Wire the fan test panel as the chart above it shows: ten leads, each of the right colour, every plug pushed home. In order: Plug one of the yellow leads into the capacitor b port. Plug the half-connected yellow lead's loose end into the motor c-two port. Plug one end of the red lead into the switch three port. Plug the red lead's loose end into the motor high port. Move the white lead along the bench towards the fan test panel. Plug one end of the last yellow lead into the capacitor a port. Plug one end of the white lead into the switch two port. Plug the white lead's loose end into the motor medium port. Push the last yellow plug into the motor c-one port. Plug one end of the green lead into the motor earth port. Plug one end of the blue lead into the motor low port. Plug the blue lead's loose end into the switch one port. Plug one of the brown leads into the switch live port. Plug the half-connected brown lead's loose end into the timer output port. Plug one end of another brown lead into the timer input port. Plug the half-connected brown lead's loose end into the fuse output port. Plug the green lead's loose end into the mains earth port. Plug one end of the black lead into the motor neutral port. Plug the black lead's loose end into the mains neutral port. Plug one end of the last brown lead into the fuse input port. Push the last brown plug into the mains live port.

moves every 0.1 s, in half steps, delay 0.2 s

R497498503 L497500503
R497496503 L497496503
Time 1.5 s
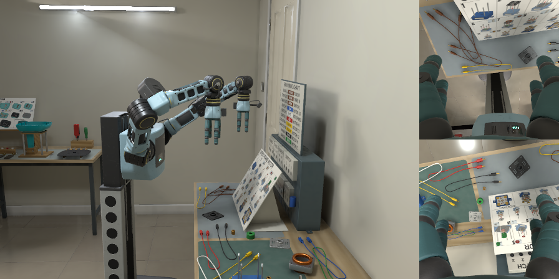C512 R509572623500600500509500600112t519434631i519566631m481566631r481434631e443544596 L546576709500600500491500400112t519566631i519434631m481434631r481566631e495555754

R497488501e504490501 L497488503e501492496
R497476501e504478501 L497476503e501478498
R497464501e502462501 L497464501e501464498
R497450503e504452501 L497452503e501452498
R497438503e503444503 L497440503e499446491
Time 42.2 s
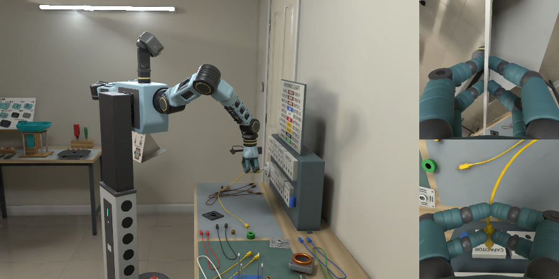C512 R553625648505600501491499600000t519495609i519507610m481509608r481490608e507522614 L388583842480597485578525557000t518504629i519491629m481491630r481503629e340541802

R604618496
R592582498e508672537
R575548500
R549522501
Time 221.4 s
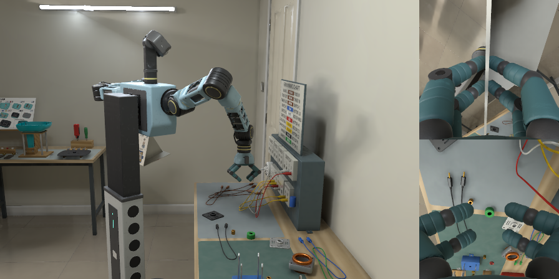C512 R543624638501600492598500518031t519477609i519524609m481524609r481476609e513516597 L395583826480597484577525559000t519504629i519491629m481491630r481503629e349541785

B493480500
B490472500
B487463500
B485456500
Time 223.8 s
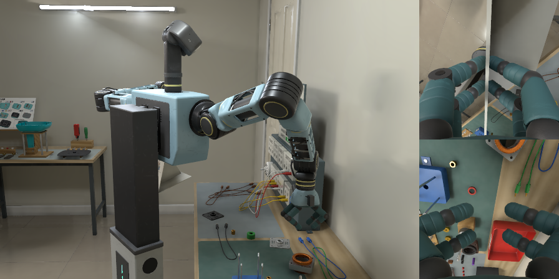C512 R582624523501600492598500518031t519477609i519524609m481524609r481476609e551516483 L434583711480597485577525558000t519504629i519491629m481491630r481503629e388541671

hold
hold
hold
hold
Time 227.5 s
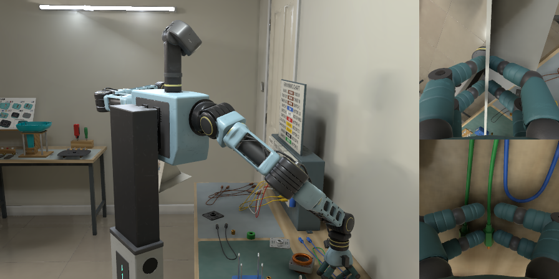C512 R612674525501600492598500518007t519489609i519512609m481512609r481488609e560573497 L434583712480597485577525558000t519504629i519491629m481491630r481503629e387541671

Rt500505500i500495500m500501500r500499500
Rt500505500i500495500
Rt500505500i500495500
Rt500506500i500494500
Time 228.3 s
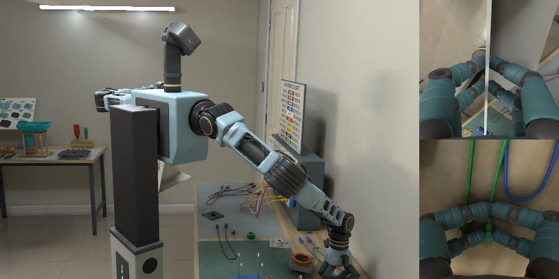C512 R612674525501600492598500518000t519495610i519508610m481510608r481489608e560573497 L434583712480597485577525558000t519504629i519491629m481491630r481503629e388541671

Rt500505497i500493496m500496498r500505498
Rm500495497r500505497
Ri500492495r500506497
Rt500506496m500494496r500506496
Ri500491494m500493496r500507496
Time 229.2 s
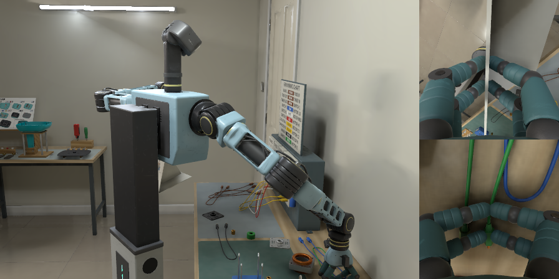C512 R612674525501600492598500518000t519495610i519508610m481509608r481490608e560573497 L434583712480597485577525558000t519504629i519491629m481491630r481503629e388541671

R497446501500504500500
R497432507500508500500
R496424511502514501500
R494422517502522501500
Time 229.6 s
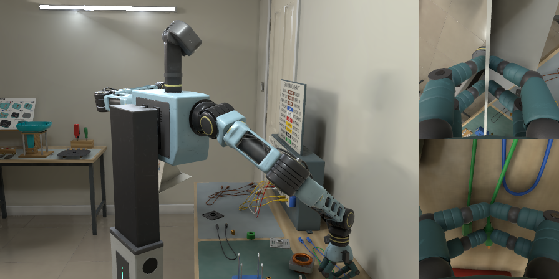C512 R612668525502600492599500517000t519495610i519508610m481509609r481490609e560568493 L434583712480597485577525558000t519504629i519491629m481491630r481503629e387541671

R492420521502532501500
R491416524502540501500
R492408527502548501500
R491398529502554501500
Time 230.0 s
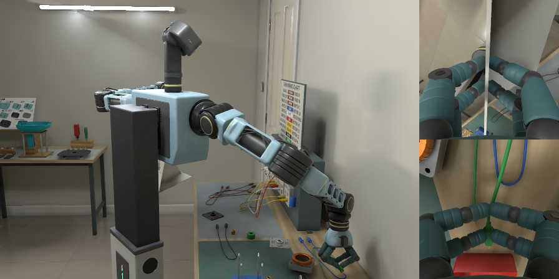C512 R611656528501600493600499504000t519495610i519508610m481509609r481490609e561560490 L434583712480597485577525558000t519504629i519491629m481491630r481503629e387541671

R490390533504562501500
R489386536504570501500
R487386542504578501500
R486392544502586501500
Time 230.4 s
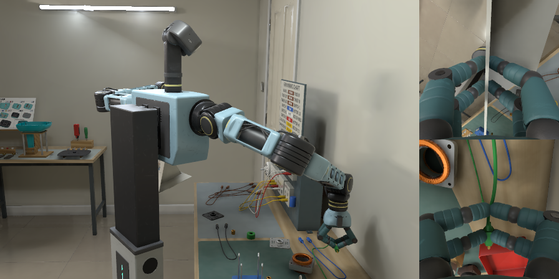C512 R610640533500600494597499475000t519495610i519507610m481509609r481490609e561551487 L434583712480597485577525558000t519504629i519491629m481491630r481503629e387541671

R488398545502594501500
R490404545499602502500
R490410545499606502500
R489416547499608504500
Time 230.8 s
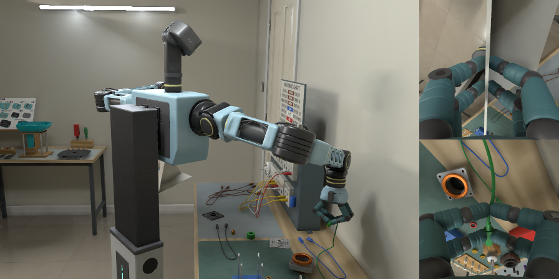C512 R608623541497600496575499433000t519495610i519507610m481509609r481490609e562547487 L434583712480597485577525558000t519504629i519491629m481491630r481503629e387541671

R487420546498608506500
R487422546499608508500
R487424546500610513500
R489424547501610513500
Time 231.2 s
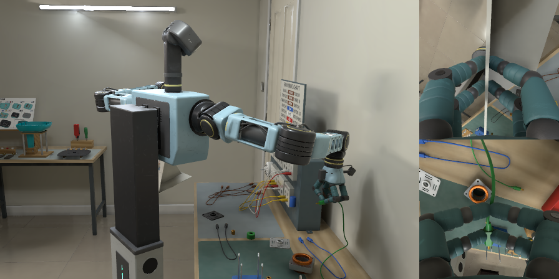C512 R606609548494600498525500403000t519495610i519507610m481509609r481490609e564550489 L434583712480597485577525558000t519504629i519491629m481491630r481503629e387541671

R489424547504608517500
R491420546506606517500
R493418547509604521500
R496414545514602520500
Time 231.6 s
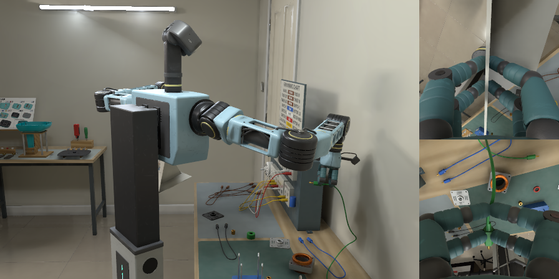C512 R605597556487599505465501406000t519495610i519507610m481509609r481490609e566553493 L434583712480597485577525558000t519504629i519491629m481491630r481503629e387541671

R498412546518598520500
R500406545523594519500
R501400543526588516500t500507494
R504392542529582513500
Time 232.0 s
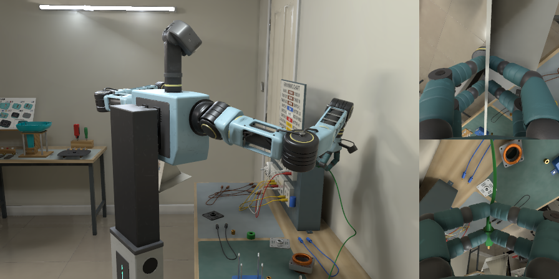C512 R604583565485597521421501439000t519495610i519507610m481509609r481490609e568553495 L434583712480597485577525558000t519504629i519491629m481491630r481503629e387541671

R505384538530574511500
R505376534531566507500
R504372529530556505500
R505370526529550502500
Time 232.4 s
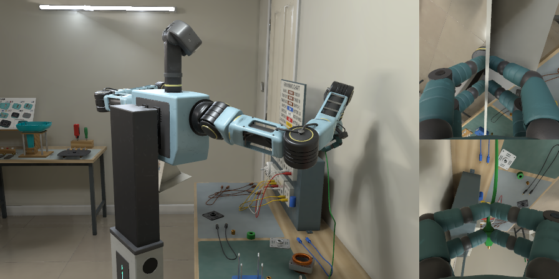C512 R605566572492591541402500480000t519495610i519507609m481509609r481490609e568550495 L434583712480597485577525558000t519504629i519491629m481491630r481503629e387541671

R507376522527542502500
R508384518526536499500
R508396514522528498500
R507406511520522497500
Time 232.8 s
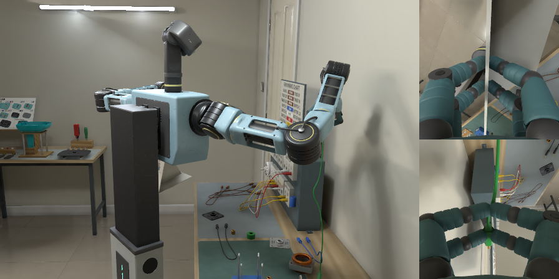C512 R606545577504584555400500507000t519495610i519507609m481509609r481490609e571548499 L434583712480597485577525558000t519504629i519491629m481491630r481503629e387541671

R505414508516516497500
R503420503514512497500
R501426503511506498500e513474522
R500436500510504497500e510468514
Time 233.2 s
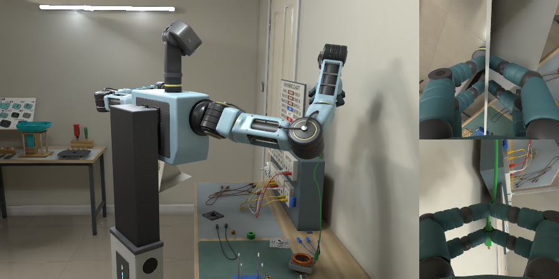C512 R608530579512578562402500519000t519495610i519507609m481509609r481490609e575545504 L434583712480597485577525558000t519504629i519491629m481491630r481503629e387541671

R499448497507502498500e507474511
R499462497507500498500
R499476497
hold
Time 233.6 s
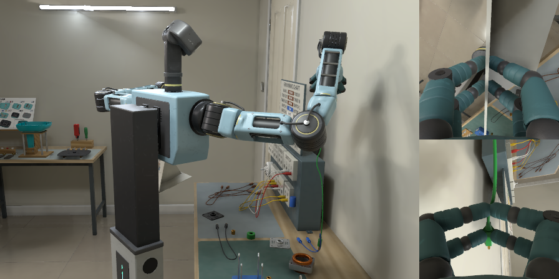C512 R608520580514574565402500522000t519495610i519507609m481509609r481490609e576541506 L434583712480597485577525558000t519504629i519491629m481491630r481503629e387540671

hold
hold
hold
hold
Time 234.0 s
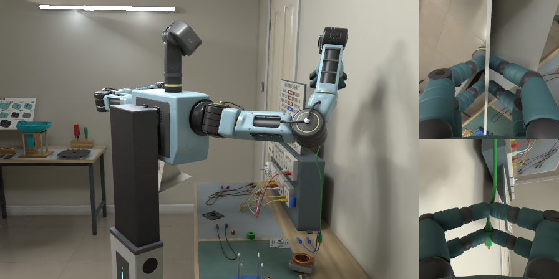C512 R608518580514573567402500521000t519495610i519507609m481509609r481490609e576541507 L434583712480597485577525558000t519504629i519491629m481491630r481503629e387540671

hold
R498500495
hold
hold
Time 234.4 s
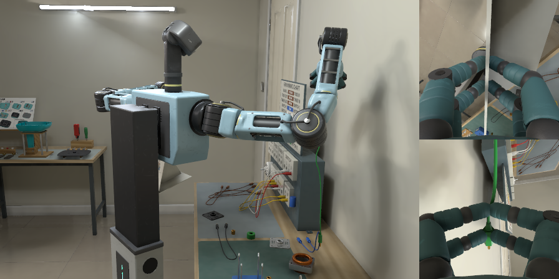C512 R608518580514573567402500521000t519495610i519507609m481509609r481490609e576541507 L434583712480597485577525558000t519504629i519491629m481491630r481503629e387540671

hold
R500500487
R502500477500498500500
R506500462500496500500e489498477
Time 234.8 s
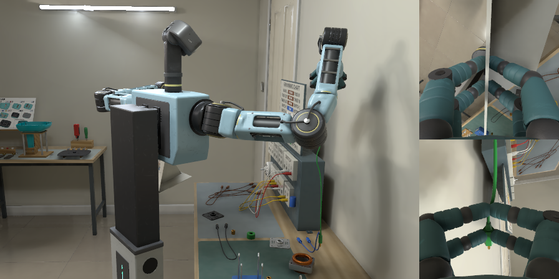C512 R608518580514573567402500521000t519495610i519507609m481509609r481490609e576541507 L434583712480597485577525558000t519504629i519491629m481491630r481503629e387540671

R511502448500494500500e484492464
R514502433500492500500e475490459
R516504423500490500500e476490457
R515504418498492499500e475492459
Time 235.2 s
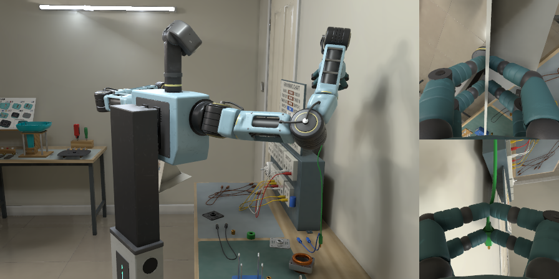C512 R609519574513573567402500519000t519495610i519507609m481509609r481490609e573540502 L434583712480597484577525558000t519504629i519491629m481491630r481503629e387540671

R514504416498492499500
R512504415
R509504414
R506502415497500501500
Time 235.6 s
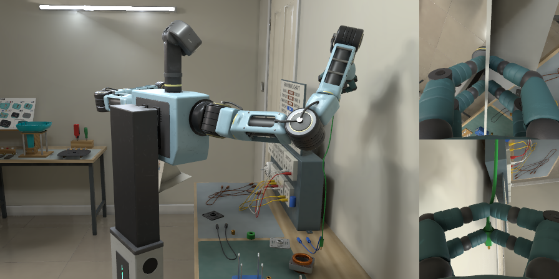C512 R612519562510573567401500514000t519495610i519507609m481509609r481490609e569539495 L434583712480597485577525558000t519504629i519491629m481491630r481503629e387540671

R504502414497502501500
R502502413496504500500
R502504415
R500502421
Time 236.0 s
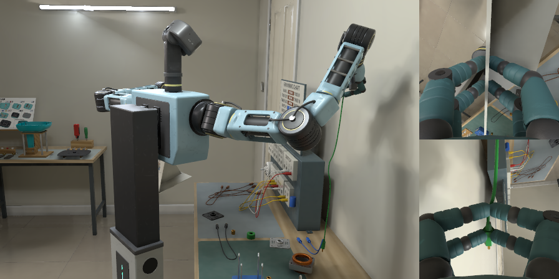C512 R613520548509574567401500514000t519495610i519507609m481509609r481490609e563537488 L434583712480597485577525558000t519504629i519491629m481491630r481503629e387540671

R499502427497504501500
R498502442
R497502456
R498500471498502499500
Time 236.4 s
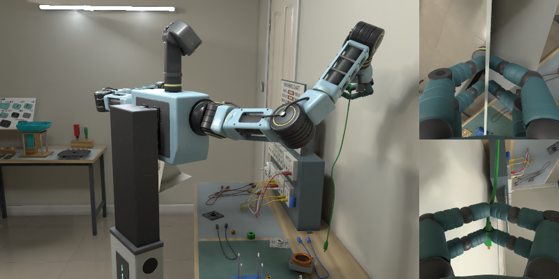C512 R614520536510575566401500516000t519495610i519507609m481509609r481490609e557534483 L434583712480597485577525558000t519504629i519491629m481491630r481503629e388540671

hold
hold
hold
hold
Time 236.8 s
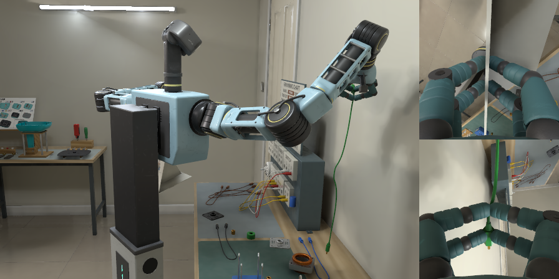C512 R614520532511575565401500517000t519495610i519507609m481509609r481490609e556533482 L434583712480597485577525558000t519504629i519491629m481491630r481503629e388540671

hold
hold
R498500499
hold
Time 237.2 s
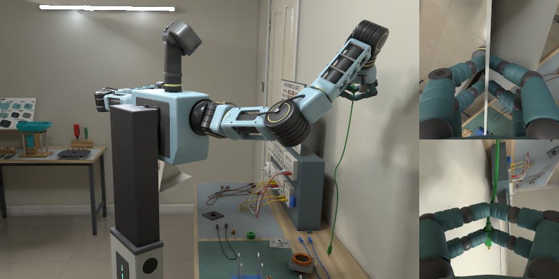C512 R614521532511575565401500517000t519495610i519507609m481509609r481490609e556533482 L434583712480597485577525558000t519504629i519491629m481491630r481503629e388540671

hold
hold
hold
hold
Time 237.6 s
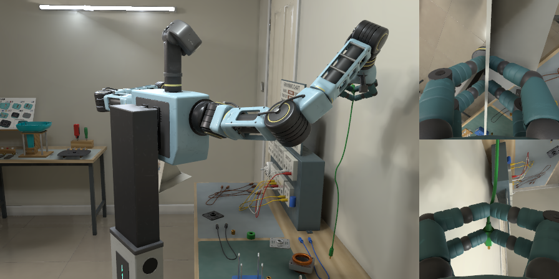C512 R614521532511575565401500517000t519495610i519507609m481509609r481490609e556533482 L434583712480597485577525558000t519504629i519491629m481491630r481503629e387540671

hold
hold
hold
R494498500500504500500
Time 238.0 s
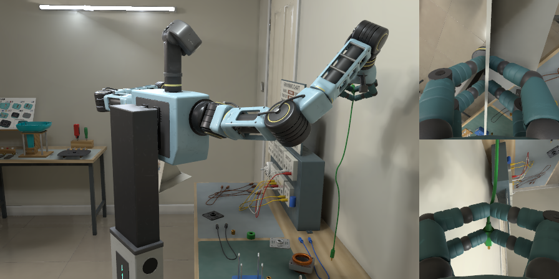C512 R614521532511575565401500517000t519495610i519507609m481509609r481490609e556533482 L434583712480597485577525558000t519504629i519491629m481491630r481503629e387540671

R486498503498508499500
R476498508496518500500
R466498511493526502500
R453498517492536504500
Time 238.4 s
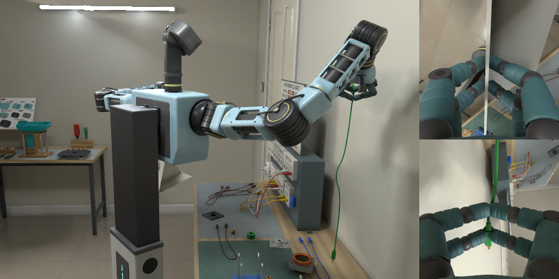C512 R613521533513576564402500519000t519495610i519507609m481509609r481490609e553532480 L434583712480597485577525558000t519504629i519491629m481491630r481503629e388540671

R446498520490544503500
R442498525490548505500
R442498525492548505500
R443498526491548507500
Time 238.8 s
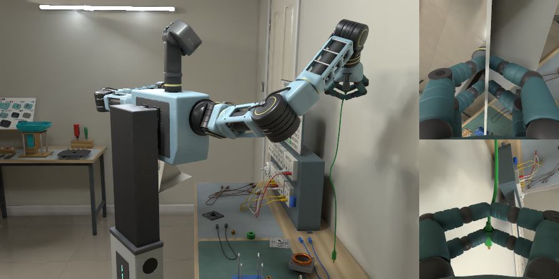C512 R607520535524579556408501539000t519495610i519507609m481509609r481490609e543527475 L434583712480597485577525558000t519504629i519491629m481491630r481503629e388540671

R447498523491546507500
R449498524493544508500
R450498524493542508500
R450498526493544508500
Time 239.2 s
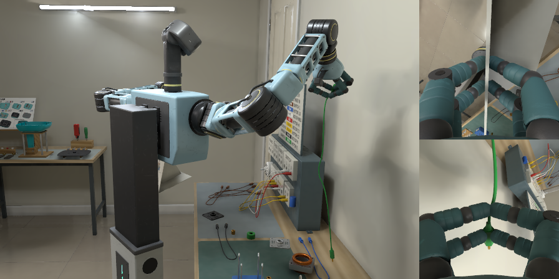C512 R598520540535583544421500562000t519495610i519507609m481509609r481490609e537523473 L434583712480597485577525558000t519504629i519491629m481491630r481503629e388540671

R450498526493544508500
R452498525495540509500
R458498521497536507500
R469498514498526506500
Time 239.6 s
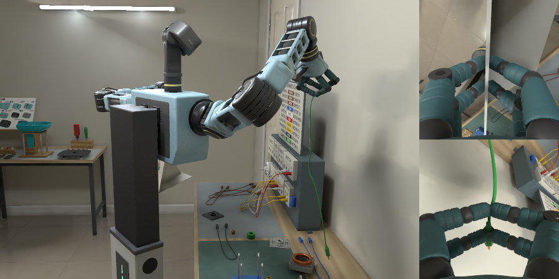C512 R590520544541586531439501579000t519495610i519507609m481509609r481490609e534516474 L434583712480597485577525558000t519504629i519491629m481491630r481503629e388540671

R480500508499518504500
R489500502
hold
hold
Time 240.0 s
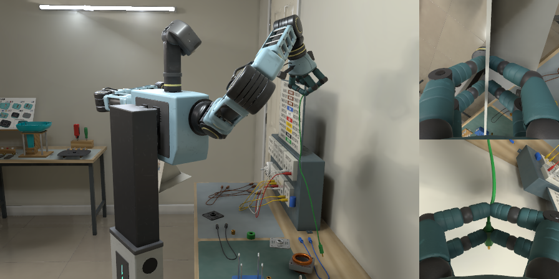C512 R585520546542588523451501587000t519495609i519507609m481509609r481490609e531511476 L434583712480597485577525558000t519504629i519491629m481491630r481503629e387540671

hold
hold
hold
R501500496
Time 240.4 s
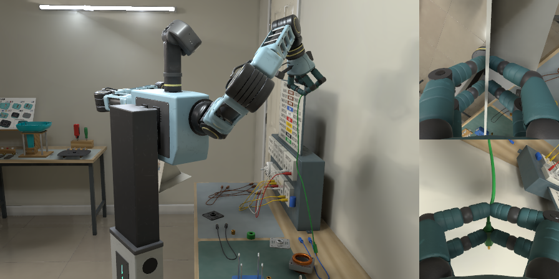C512 R585520546542588523452500588000t519495609i519507609m481509609r481490609e531511476 L434583712480597485577525558000t519504629i519491629m481491630r481503629e387540671

hold
hold
hold
hold
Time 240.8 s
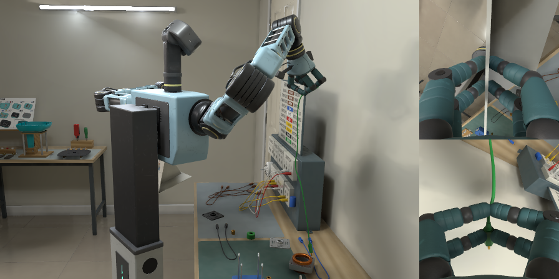C512 R585520546542588523452500587000t519495609i519507609m481509609r481490609e531511476 L434583712480597485577525558000t519504629i519491629m481491630r481503629e387540671

B500501500
B499508500
B496519500
B494531500
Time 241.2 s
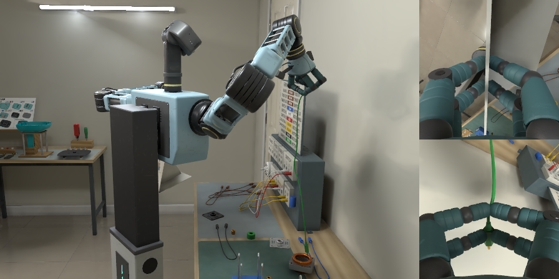C512 R585520546542588523452500587000t519495610i519507609m481509609r481490609e530511477 L434583712480597485577525558000t519504629i519491629m481491630r481503629e387540672

B492541500
B490549500
B489555500
B489558500
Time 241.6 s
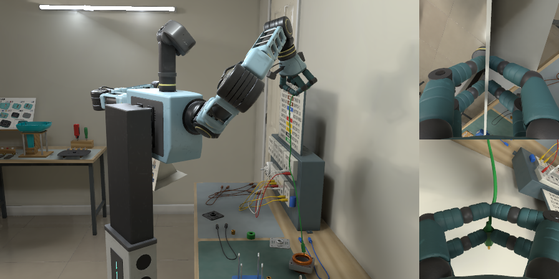C512 R575520555542588523452500587000t519495610i519507609m481509609r481490609e518511487 L424583721480597485577525558000t519504629i519491629m481491630r481503629e374540683

B489558500
B489556500
B490552501
B491545501
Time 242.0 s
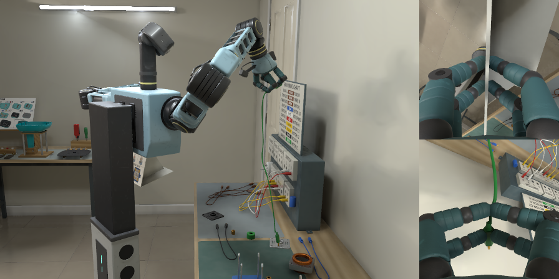C512 R556520573542588523452500587000t519495610i519507609m481509609r481490609e500511504 L404583738480597485577525558000t519504629i519491629m481491630r481503629e356540699

B493536500
B495525500
B497513500
B500506500
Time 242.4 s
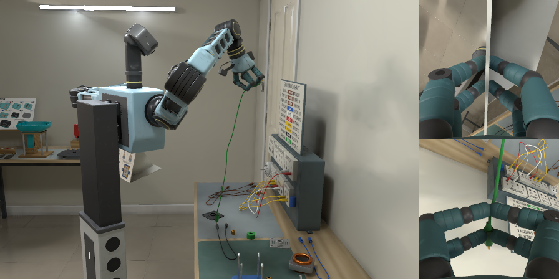C512 R541519585542588523451501587000t519495609i519507609m481509609r481490609e488511514 L390583751480597484577525558000t519504629i519491629m481491630r481503629e344540710

B505507500
B510514500
B515521500
B519529499
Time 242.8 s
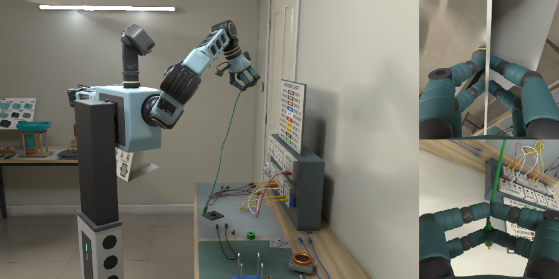C512 R541520586542588524451500587000t519495609i519507609m481509609r481490609e487511519 L390582752480597485577525559000t519504629i519491629m481491630r481503629e343540714

B524536500
B528542500
B531546500
B534550499
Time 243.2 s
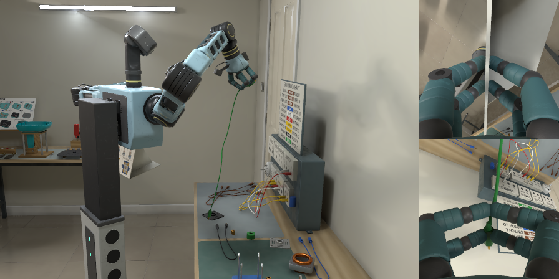C512 R539520603542588523451500587000t519495609i519507609m481509609r481490609e486511536 L388583769480597485577525559000t519504629i519491629m481491630r481503629e342540731

B537554499
B539557499
B540559500
B540560500
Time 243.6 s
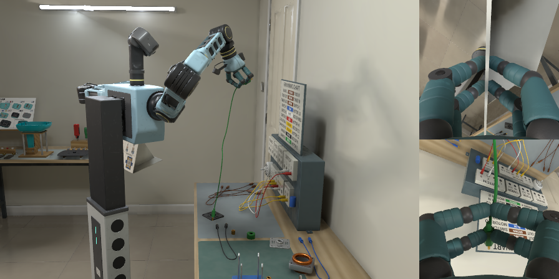C512 R538520629542588523452500588000t519495609i519507609m481509609r481490609e484511563 L387583795480597485577525558000t519504629i519491629m481491630r481503629e340540758

B540561500
B540560499
B539557499
B537554500
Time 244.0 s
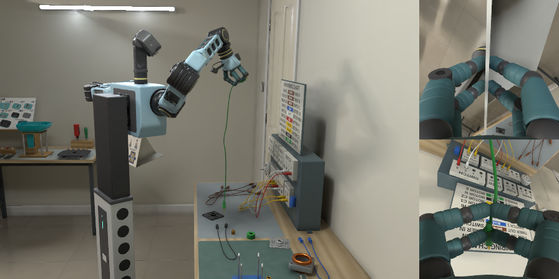C512 R536520660542588523452500588000t519495609i519507609m481509609r481490609e482511593 L385583826480597485577525558000t519504629i519491629m481491630r481503629e339540789

B534551500
R501500492 B531547500
B528542500
B524536500
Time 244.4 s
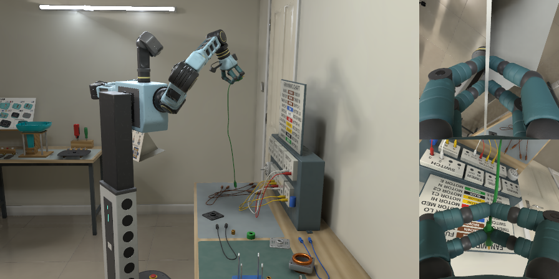C512 R535520687542588523452500588000t519495609i519507609m481509609r481490609e480511619 L384583854480597484577525558000t519504629i519491629m481491630r481503629e337540815

B520529499
B515522499
B510515500
B505508500
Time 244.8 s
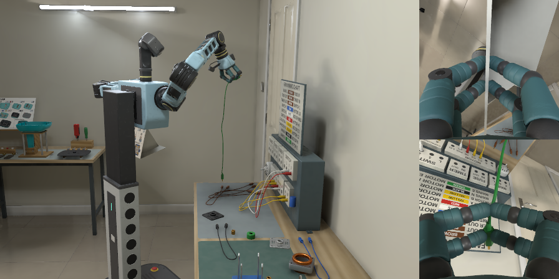C512 R534520705542588523452501588000t519495609i519507609m481509609r481490609e479511635 L383583871480597484577525558000t519504629i519491629m481491630r481503629e336540831

hold
hold
hold
hold
